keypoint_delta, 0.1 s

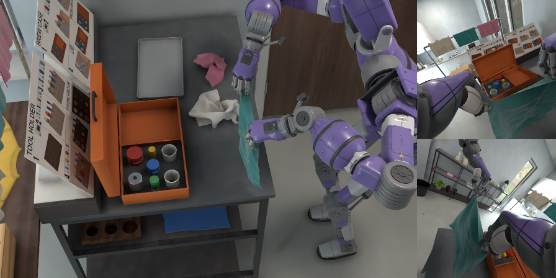R 98 1442 1228, -7 99 -15, -41 -16 -90, 0, tips 13 40 125, 22 49 125, 4 50 126, -12 47 122. L 122 1423 1024, -15 96 24, 99 15 6, 0, tips 13 -44 124, 22 -49 125, 9 -52 128, -12 -47 122. Base. Camera 2507, -1 81 58, 100 2 0

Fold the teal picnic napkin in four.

R507525492504500503505500503t505531485i497482490m501490495r500500500 L502514498519504490510505491t505472487i498517492m496514493r500500500 B500500500
